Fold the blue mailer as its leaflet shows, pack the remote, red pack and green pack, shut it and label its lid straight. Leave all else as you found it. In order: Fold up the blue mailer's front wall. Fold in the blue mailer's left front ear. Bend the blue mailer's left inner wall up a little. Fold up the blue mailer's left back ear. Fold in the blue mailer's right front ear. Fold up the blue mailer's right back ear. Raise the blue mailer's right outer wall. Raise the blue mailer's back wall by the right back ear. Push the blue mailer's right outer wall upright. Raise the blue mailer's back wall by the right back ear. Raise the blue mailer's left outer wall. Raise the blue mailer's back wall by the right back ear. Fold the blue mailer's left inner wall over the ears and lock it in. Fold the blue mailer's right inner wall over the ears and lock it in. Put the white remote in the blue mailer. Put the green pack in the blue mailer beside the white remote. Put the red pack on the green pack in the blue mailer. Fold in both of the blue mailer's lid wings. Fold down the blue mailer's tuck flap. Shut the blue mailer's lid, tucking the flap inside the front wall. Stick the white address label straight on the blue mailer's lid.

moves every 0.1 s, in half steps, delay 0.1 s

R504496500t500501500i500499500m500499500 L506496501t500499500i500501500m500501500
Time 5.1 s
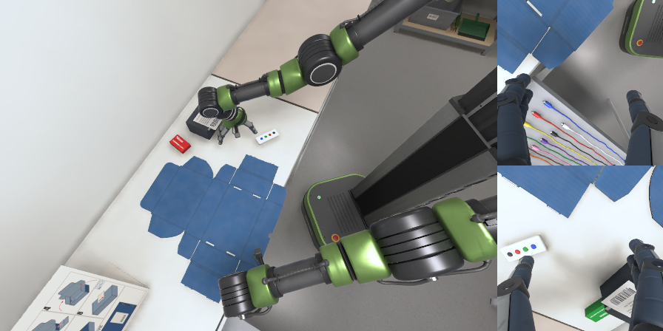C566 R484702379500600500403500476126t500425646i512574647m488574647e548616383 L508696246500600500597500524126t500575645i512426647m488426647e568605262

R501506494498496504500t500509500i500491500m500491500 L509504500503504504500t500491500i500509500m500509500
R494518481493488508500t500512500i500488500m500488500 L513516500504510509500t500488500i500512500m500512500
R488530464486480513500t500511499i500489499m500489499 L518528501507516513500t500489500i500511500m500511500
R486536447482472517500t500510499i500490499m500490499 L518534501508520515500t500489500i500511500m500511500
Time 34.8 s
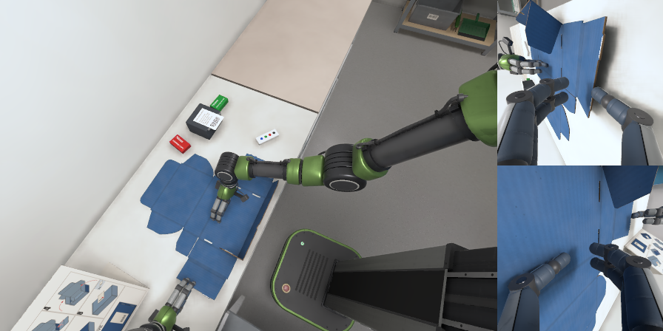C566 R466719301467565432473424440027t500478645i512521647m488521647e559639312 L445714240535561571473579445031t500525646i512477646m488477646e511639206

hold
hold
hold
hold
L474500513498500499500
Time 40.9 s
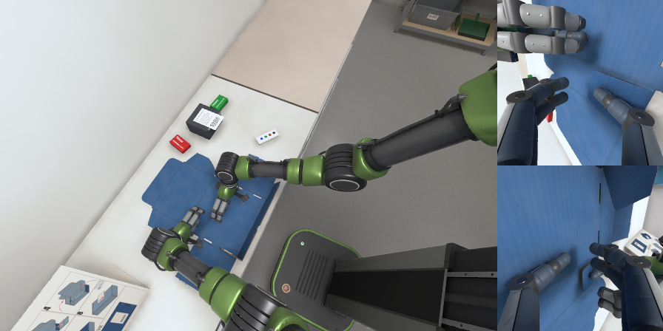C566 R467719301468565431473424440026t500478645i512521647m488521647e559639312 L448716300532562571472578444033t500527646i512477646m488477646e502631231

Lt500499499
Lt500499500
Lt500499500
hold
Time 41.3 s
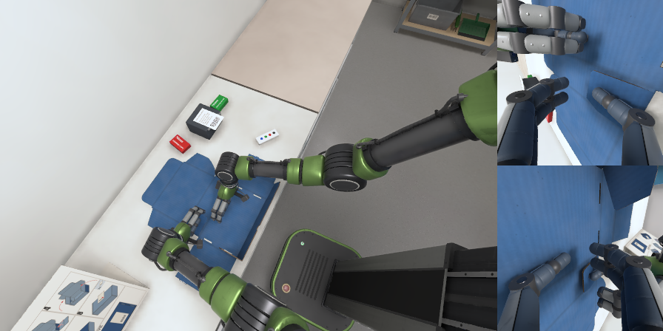C566 R467719301468565431473424441026t500478645i512521647m488521647e559639312 L448716300532562571472578444032t500525645i512477646m488477646e502631231

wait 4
L498502499
hold
hold
hold
R507510490t500462500i500509500m500509500 L492478489501504498500t500499500i500501500m500501500
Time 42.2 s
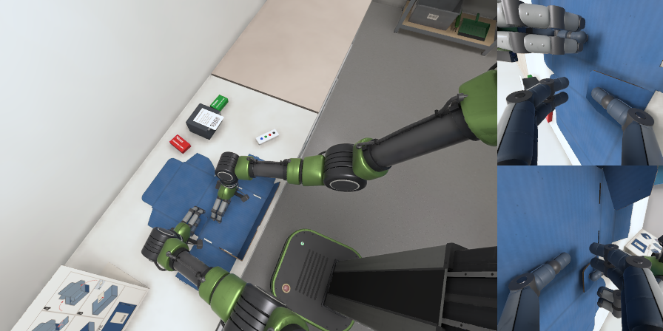C566 R467719301468565431473424441026t500478645i512521647m488521647e559639312 L448716300532562571472578444031t500525645i512477646m488477646e502631231

R507496490t500454497i500513500m500513500 L484458475500506496500t500494498i500505499m500505499
R513478493 L472446451t500488496i500509497m500509497
R523464499496500498500 L462452432t500486495i500511497m500511497
R551456507495500497500 L459468416502498501500t500491497
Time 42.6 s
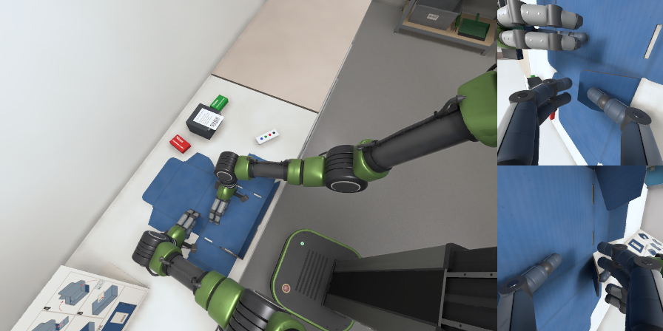C566 R467716300468565431473424441054t500462645i512533647m488533647e560640311 L444710295535562570472579445016t500516643i512483645m488483645e502631229

R576448514492498498500t500475497 L460478415502494505500t500509504i500494503m500494503
R603442520490498497500t500486498 L475468429504494505500
R617436523488498496500t500499500 L495448454508496502500i500493502
R627436521488498496500t500522503 L528430486513498498500
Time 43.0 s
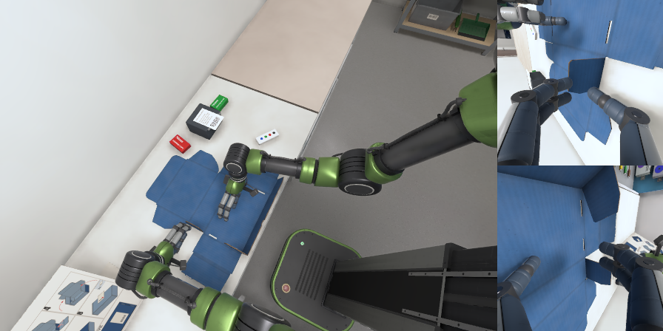C566 R478708302469563429472422443082t500435643i512534647m488534647e571643310 L438705283532561572472579446023t500521645i512480647m488480647e503634222

R632440521491498495500t500527502 L559428514515500492500t500501500i500499500m500499500
R635446523491498495500t500522501 L585450540515502490500
R635452523493498496500 L604480561514504487500
R636466526492500498500 L614514571511506488500
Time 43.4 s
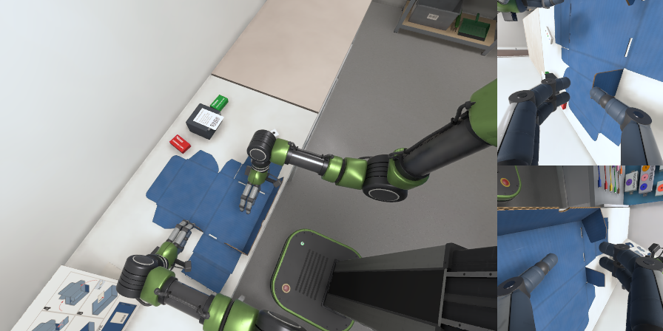C566 R498699306471560426471421447056t500461646i512534647m488534647e588646307 L447696285534555576475584451027t500522645i512478647m488479647e511638219

R635480528492502498500t500502500 L616538576510506490500
R626508532495504497500 L614556575508506493500
R610534537496506498500 L611568572506504494500
R579564547499506502500 L605576566502504496500
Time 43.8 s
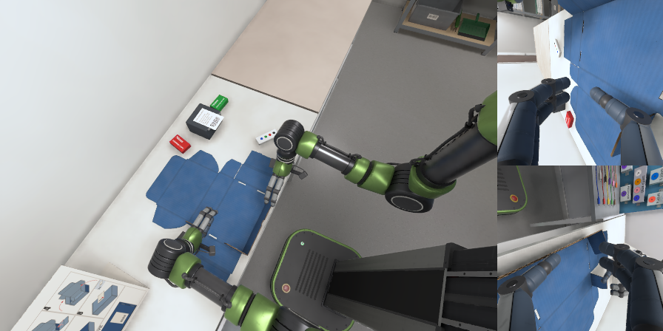C566 R518696311470558424469419450053t500464646i512534647m488534647e602646300 L465701297539549578478587456027t500522645i512478647m488479647e520641220

R547582555503506504500 L594580558
R518584560503506506500 L570578543496502503500
R500574555506504506500 L547572528492502507500
R495552538 L525564513486502508500
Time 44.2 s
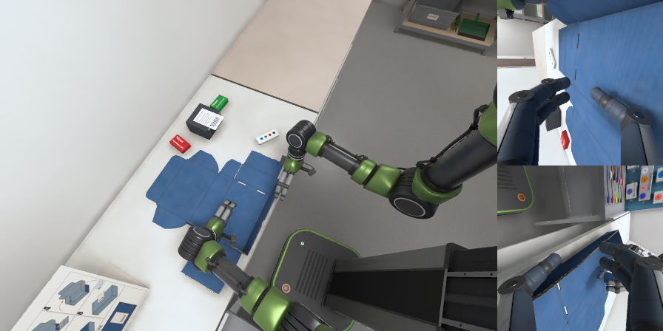C566 R526708319466557425469418451053t500464646i512534647m488534647e604646297 L479713306541549577478587456027t500522645i512478647m488479647e525642221

R496528520 L512554507486500508500
L506536501490500506500
R500504500502500501500 L506526497494500503500
Lt500505501
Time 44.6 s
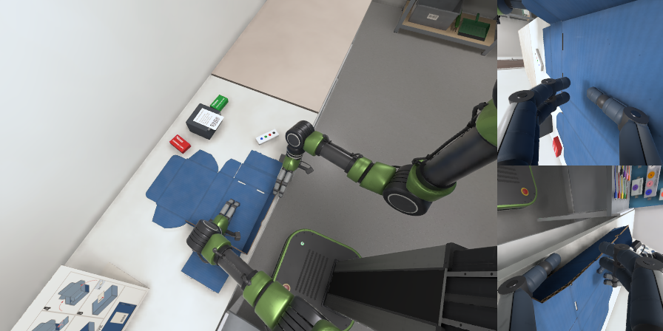C566 R525713323465558427470419450053t500464646i512534647m488534647e601646299 L480719308538557573473582450021t500517645i512478647m488479647e524642224

Lt500508502
R497500501 Lt500510502
Lt500512502
L508516498t500513502
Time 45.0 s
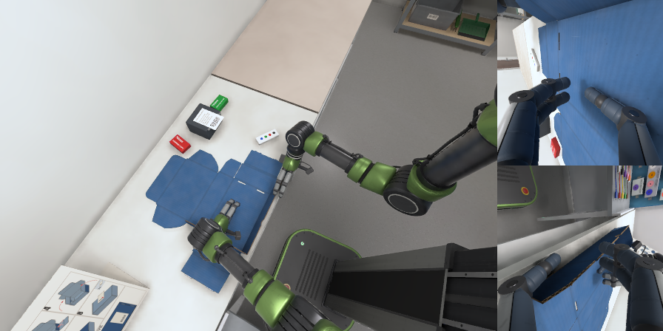C566 R525713323465558427470419450053t500464646i512534647m488534647e601646299 L480720308537559571472580448020t500515644i512478647m488479647e525642224

Lt500515502
Lt500516502
R496500500 Lt500517503
Lt500518503
Lt500519503
Lt500520503
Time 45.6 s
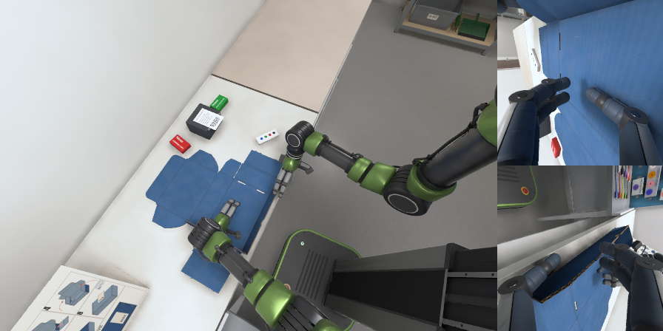C566 R525713323465558427470419450053t500464646i512534647m488534647e601646299 L480720308537559572472581448022t500517644i512478647m488479647e525642224

Lt500521503
Lt500522503
Lt500523503
R500498513 Lt500523503
R500494534502502501500 Lt500524503
R489486549501502503500 Lt500525504
R471478553502502505500 Lt500526504
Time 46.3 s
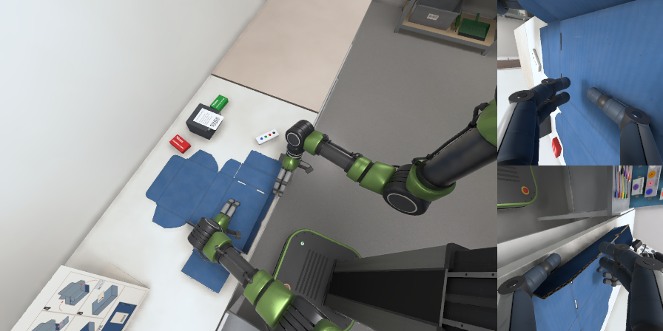C566 R525713325465558427471419449053t500464646i512534647m488534647e600646299 L480720308537559572472581449023t500518644i512478647m488479647e524642224

R450472541499500506500
R430470524499500506500 Lt500527503
R419470502 Lt500528503
R416472479500500504500 Lt500529503
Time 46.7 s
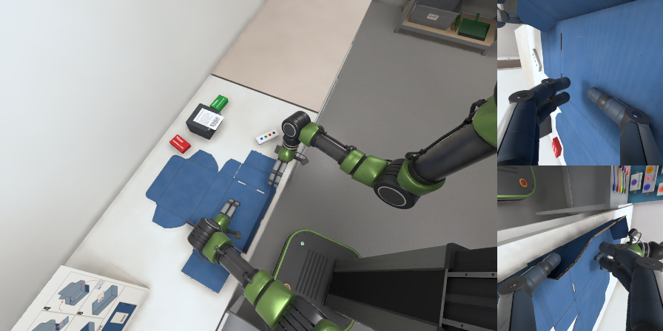C566 R519709331463557427473418450053t500464646i512534647m488534647e595647304 L480719308537558572472581449023t500519644i512478647m488479647e524642224

R422478455498498504500 Lt500529503
R435486435t500501499 Lt500530503
R453496422 Lt500531503
R473504412t500502499
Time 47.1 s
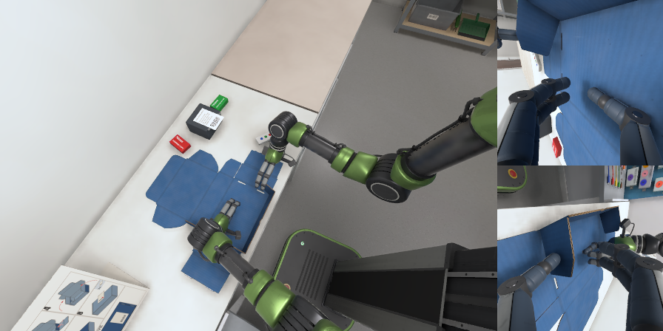C566 R507705326462556426474417450054t500464646i512534647m488534647e591647307 L480719308537558572472581449023t500519644i512478647m488479647e525642224

R493512412t500502500 Lt500532503
R511520417498500499500
R519520435 Lt500533503
R515514460 Lt500534503
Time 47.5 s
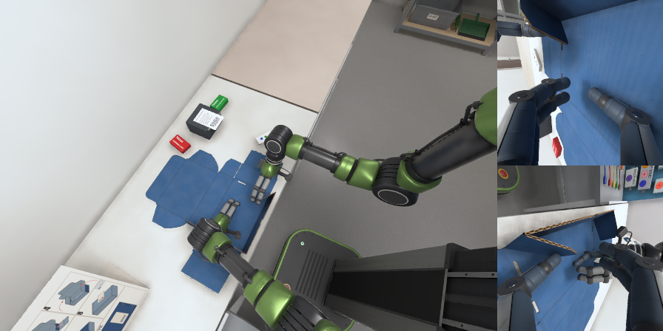C566 R504707313462556426475417450052t500465645i512534647m488534647e595647304 L480719308538558572472581449024t500519644i512478647m488479647e524642224

hold
R501504494 Lt500535503
Rt500499501
hold
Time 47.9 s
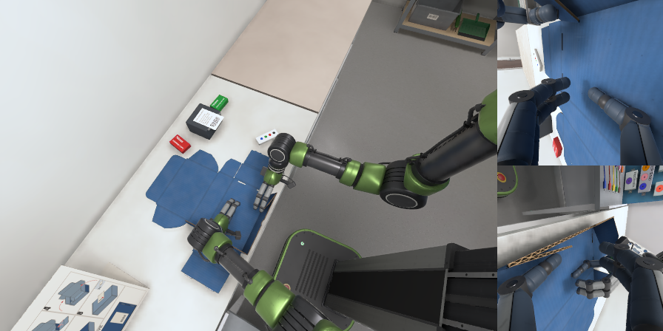C566 R506708308462556426474417450051t500466645i512534647m488534647e598647303 L480719308538558573472582449024t500520645i512478647m488479647e524642224

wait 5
Rt500499499
hold
hold
hold
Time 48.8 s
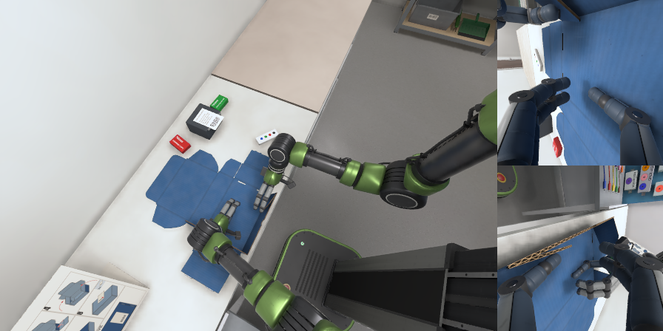C566 R506708308462556426474417451053t500464645i512534647m488534647e598647303 L480719308538557573472582450024t500520645i512478647m488479647e524642224

hold
hold
R497502501
hold
Rt500499501
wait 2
R488494523t500508500i500492500m500492500
R478486549t500503500i500498500m500498500
R480482578502500501500t500511498i500492499m500492499
R492482598t500519495i500486497m500486497
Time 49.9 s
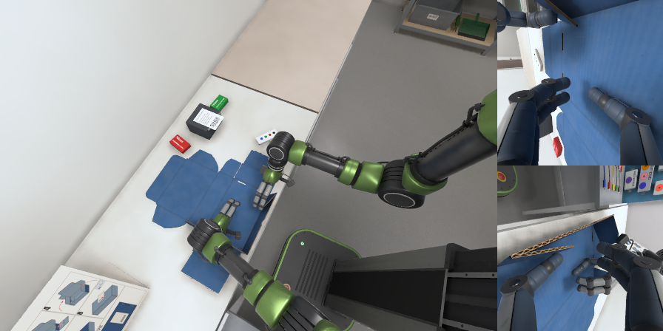C566 R505707312462556426474417451045t500468646i512530647m488530647e594647305 L480719308538557573472582450024t500520645i512478647m488479647e524642224

R515490606502502496500t500523492i500481495m500481495
R531496610501502494500t500519493i500483495m500483495
R523500613504502493500t500490504i500505502m500505502
R498502617506500494500i500511504m500511504
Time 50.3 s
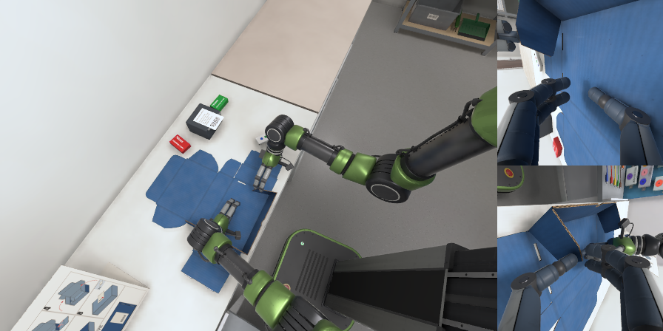C566 R506705326462556427474417450006t500490639i512513642m488513642e590647308 L480719308538557573472582450024t500520645i512478647m488479647e524642224

R461510618510500494500
R430522617512498495500t500495502
R409536610513498493500
R400546600512498495500
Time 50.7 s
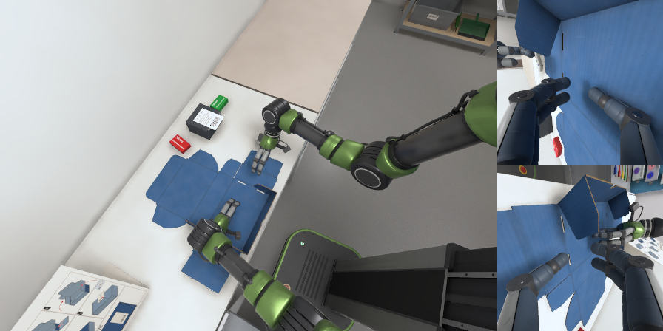C566 R503707345464560429471420447031t500475645i512523646m488523646e580644318 L480719308538557573472582450024t500520645i512478647m488479647e524642224

R405552583514500496500
R420552564513500498500
R447538539
hold
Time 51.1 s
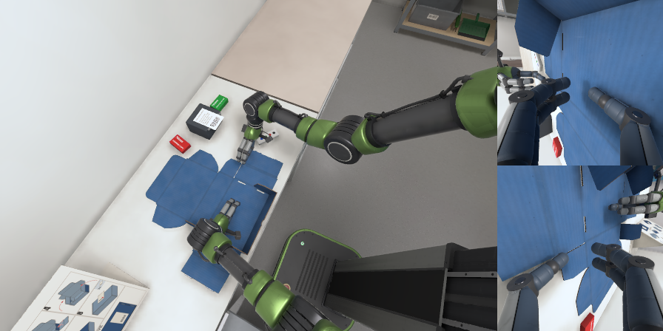C566 R489715359466565432470424442032t500475646i512524646m488524646e563636333 L480719308538557573473582450024t500520645i512478647m488479647e525642224

hold
R496504503503502499500
hold
hold
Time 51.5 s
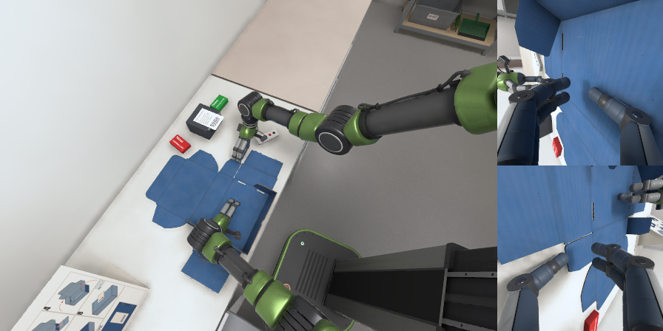C566 R485717362466567434470425441032t500475646i512524646m488524646e558633336 L480719308538557573473582450024t500520645i512478647m488479647e524642224

R497512494
R494522490
R491522484
R488514480
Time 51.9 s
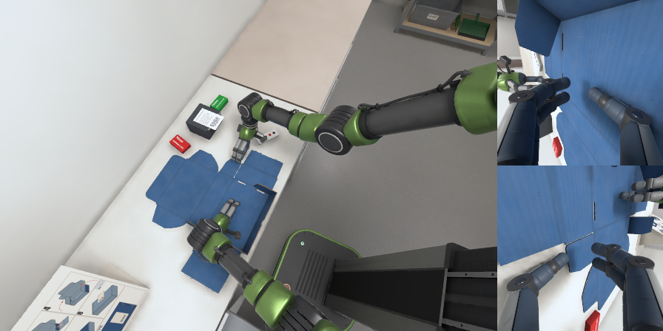C566 R485718361466567434469426441032t500475646i512524646m488524646e558633336 L480719308538557573473582450024t500520645i512478647m488479647e524642224

R487508474
R487506473t500497500
R490506476
Rt500497501
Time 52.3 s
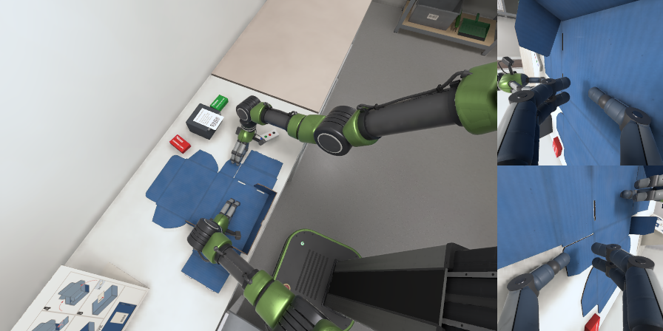C566 R483719359466567435469426440030t500476645i512524646m488524646e557633335 L480719308538558573472582450025t500520645i512478647m488479647e524642224

hold
R495508484
hold
hold
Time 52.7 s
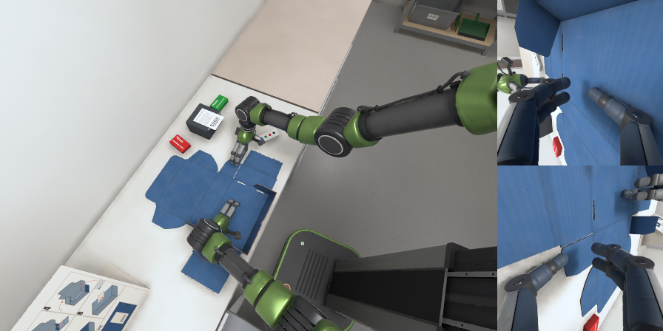C566 R483719359466568435469427439032t500475645i512524646m488524646e557633335 L480719308538558573472582449025t500520645i512478647m488479647e524642224

R495498484t500499502
R496486482
R494478481
R495472479t500503500
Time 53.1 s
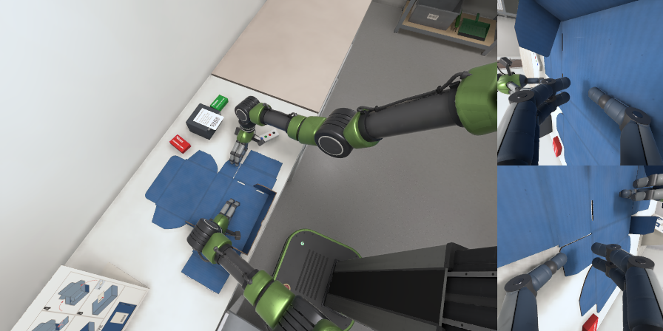C566 R483718358466568435469427439037t500470647i512524646m488524646e558634333 L480719308538558573472582449024t500520645i512478647m488479647e524642224

R494470481t500507499
R494470478t500510498
R491472475t500512498
R490474472t500514498
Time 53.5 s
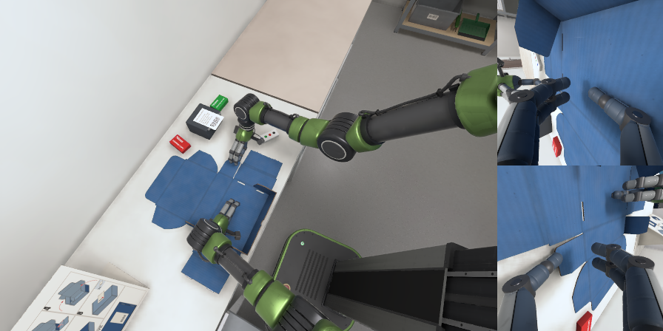C566 R482713357466568435469427439040t500467647i512524646m488524646e560635332 L480719308538558572472582449025t500520645i512478647m488479647e525642224

R489476469t500514498
R488478468
R487474477t500500499
R487474477t500495500
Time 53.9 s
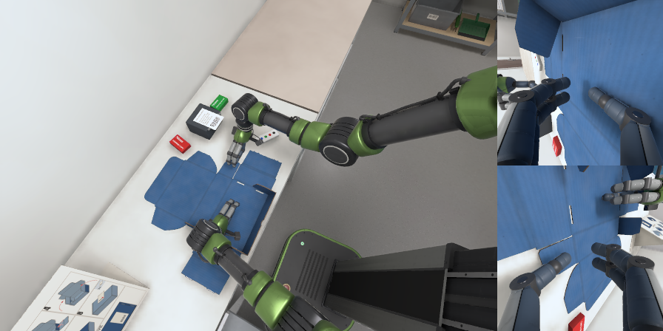C566 R480709353466568435469426440027t500480645i512524646m488524646e561636329 L479719307538557573472582450025t500520645i512478647m488479647e524642224

R480480466495500502500
R467486452489500503500
R455498439488498505500
R446510432490500506500
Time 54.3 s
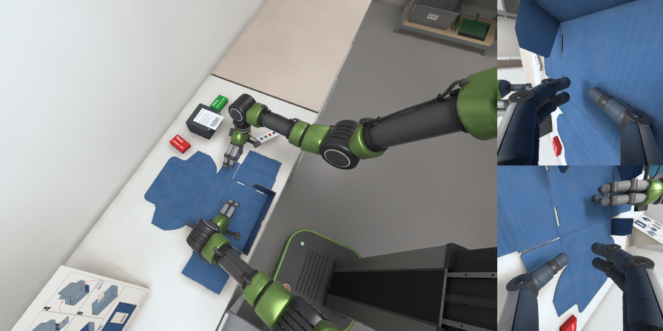C566 R477706347465565432470424442031t500476645i512524646m488524646e560637327 L479719308538558573472582449025t500520645i512478647m488479647e524642224

R444526431
R445538434
R455550441501502503500
R465554451
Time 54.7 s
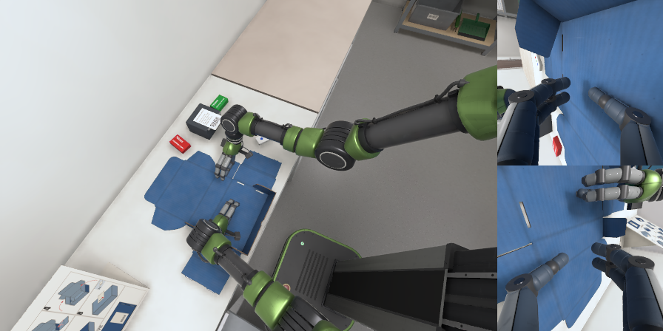C566 R469709337464562430472422445031t500475645i512524646m488524646e556635326 L479719308538558573472582449025t500520645i512478647m488479647e524642224

R479544468
hold
hold
hold
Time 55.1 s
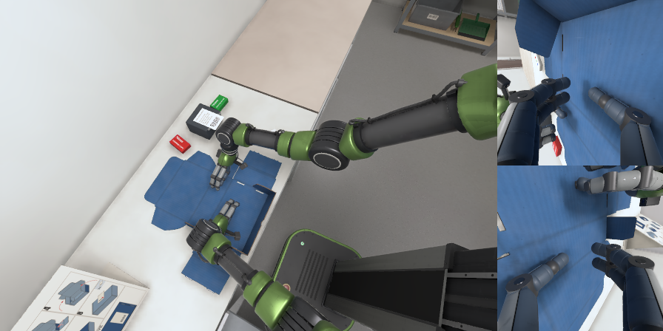C566 R465715331463562431472422445031t500475645i512524646m488524646e552633325 L479719308538558573472582449025t500520645i512478647m488479647e524642224

R500502500
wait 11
R501500503
hold
hold
hold
R512494525 L510512499
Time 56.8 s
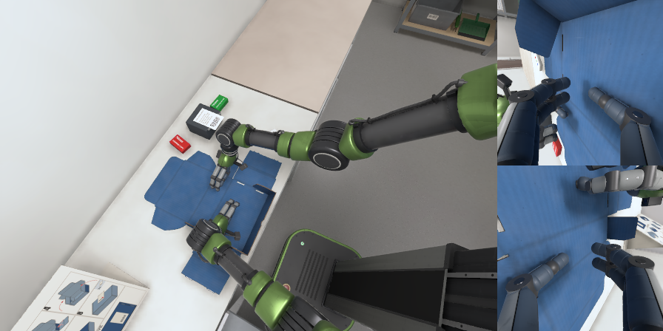C566 R465716331463562431472422444031t500475645i512524646m488524646e552633325 L479719308538558573472582449025t500520645i512478647m488479647e524642224

R524486552501498498500 L509500500
R541480584502496496500 L500492509498500499500
R555480605503494495500 L488492518495498502500
R566492613503496495500 L472498530490496506500
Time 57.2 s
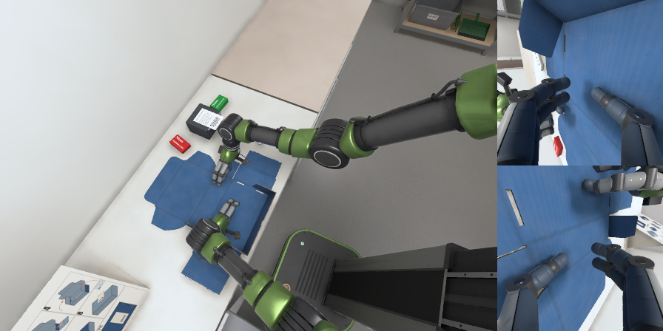C566 R468714337464563431472422444031t500475645i512524646m488524646e553633327 L480718308538557572473582449030t500526646i512478647m488479647e525642224

R573508613505498496500 L462510536487494507500t500524501
R572522598506498497500 L469526531488496505500t500520501
R561528581508500498500 L483542518491496504500t500517501
R542522552 L495542504t500516501
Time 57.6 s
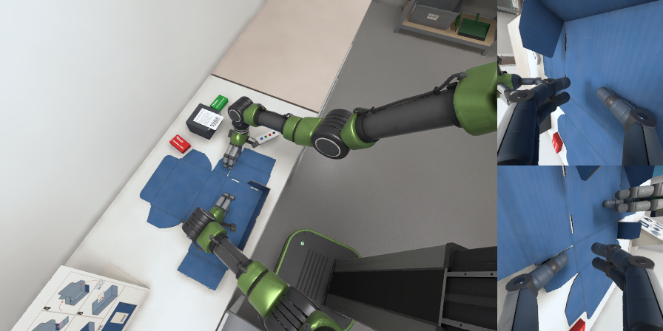C566 R480715356467565432471424441031t500475645i512524646m488524646e556632335 L474717314534563569471577443034t500530647i512478647m488479647e519638231

Lt500518501
hold
R501504503 L507524499
L507522499499500497500
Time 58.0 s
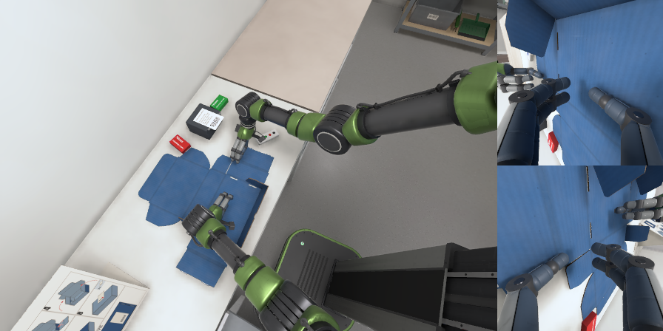C566 R484717361467567433471425440031t500475645i512524646m488524646e557632336 L473719314532565569471576442025t500520644i512478647m488479647e518638231

Lt500527504
L507520499
Lt500528505
R490504506500508500500 Lt500529505
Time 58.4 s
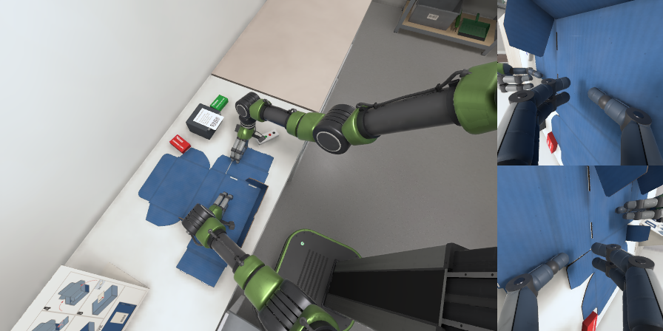C566 R483717361467567434471426440031t500475645i512524646m488524646e557632337 L473720314532566568471575441024t500520644i512478647m488479647e518638232

R477508513500516500500
R467512519500522500500 Lt500530504
R463512521500526500500
R463512521500526500500
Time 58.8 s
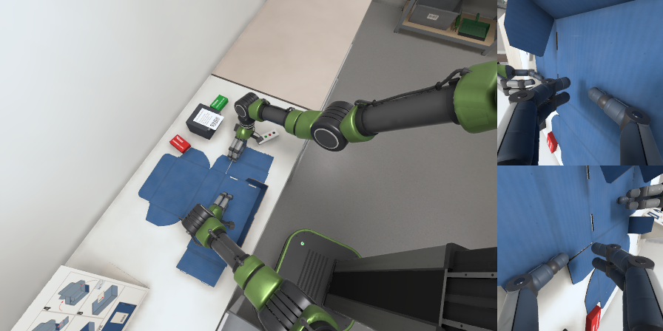C566 R479718363461567437465426443031t500476645i512524646m488524646e554629339 L473719314532566568471575441024t500520645i512478647m488479647e518638232

R465512518500526500500 Lt500531504
R469510506t500498501
R477508492
R483504482t500497501
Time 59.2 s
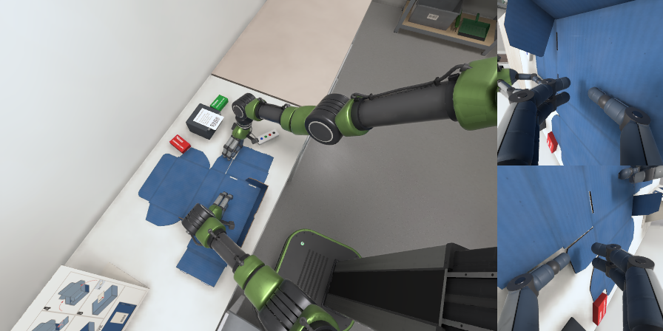C566 R475720365454567441459426447029t500477645i512524646m488524646e551627341 L473719314532566568471575441024t500520645i512478647m488479647e518638232

R487504477500502500500 Lt500532504
R491504479t500496501 Lt500532503
R493506480
Rt500498501
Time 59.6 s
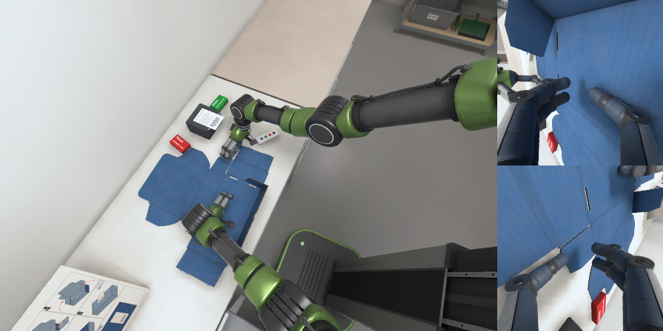C566 R473719364453568443458426447032t500474645i512524646m488524646e551627340 L473719314532566568471575441025t500521645i512478647m488479647e518638232

hold
Rt500500502 Lt500531503
hold
R497508485 Lt500532503
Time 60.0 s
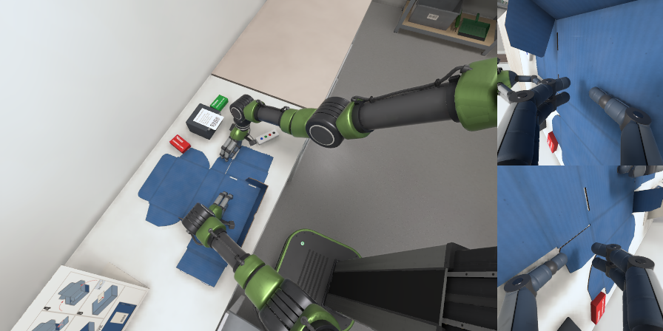C566 R473719364453568443458427446033t500474645i512524646m488524646e551628339 L473719314532566568471575441026t500521645i512478647m488479647e518638232

R497498485
R497488485t500501501
R497478485
R496474482t500504500
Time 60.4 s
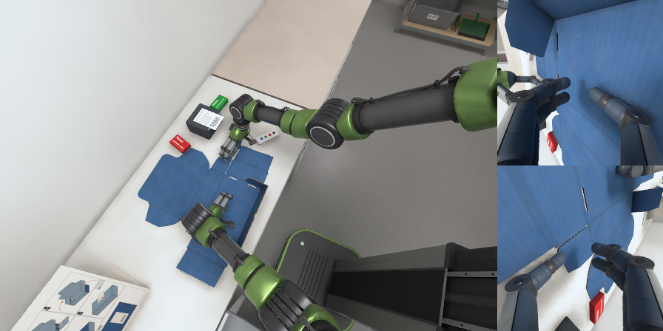C566 R473718364453568443458427447037t500470647i512524646m488524646e552628338 L473719314532566568471575441025t500521645i512478647m488479647e518638232

R497470480t500507499
R496472478t500509498
R494472474t500510498
R493474471t500511498 Lt500533503
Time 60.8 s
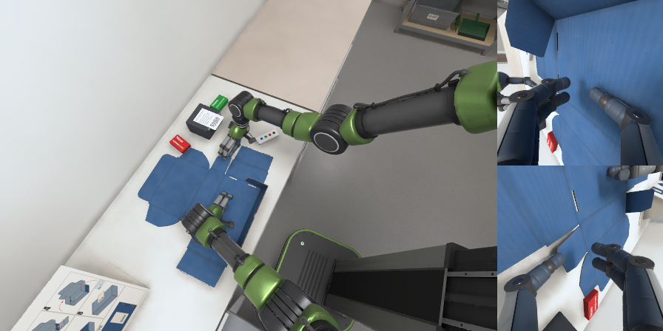C566 R472713363453568444458427446037t500470647i512524646m488524646e554631336 L473719314532566568471575441026t500521645i512478647m488479647e518638232

R490476467t500511498
R489478467
R487480466t500506499 Lt500533502
R485482465496498500500t500501500
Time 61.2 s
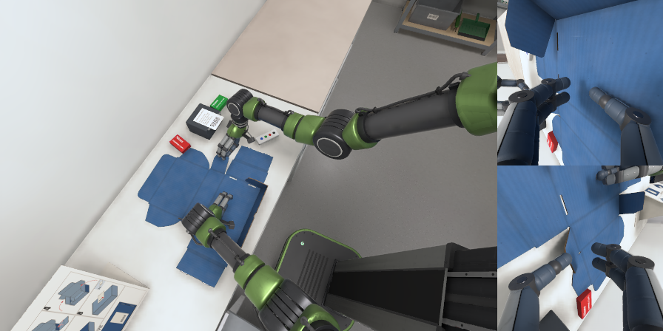C566 R471708360453568443458427446026t500481644i512524646m488524646e556633333 L473719314532566568471575441026t500521645i512478647m488479647e518638232

R485488465493490501500t500498501
R482494463492478502500t500494502
R476500455491470504500t500492503
R467500448491466504500t500494502
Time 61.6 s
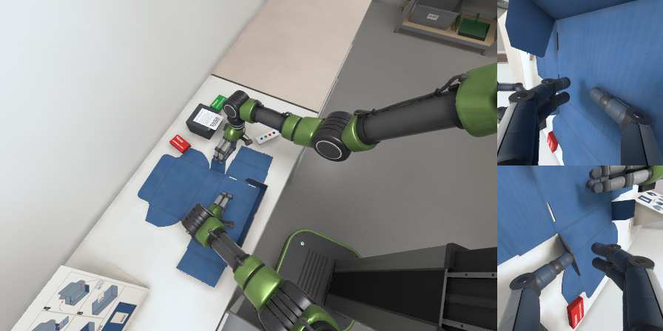C566 R469706354457566439462425446027t500480645i512524646m488524646e555633332 L473719314532566568471575441026t500521645i512478647m488479647e518638232

R460506440493470505500t500496501
R456516435495478504500t500497501
R451528435497486505500
R454538438502494505500
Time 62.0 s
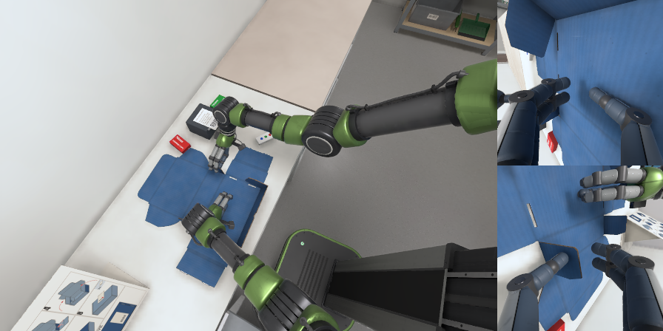C566 R463707345465563430472422444032t500474646i512524646m488524646e548628333 L473719314532566568471575441026t500521645i512478647m488479647e518638232

R462548445503500506500
R473552453506502506500t500500499
R485538469
R493524483504502502500
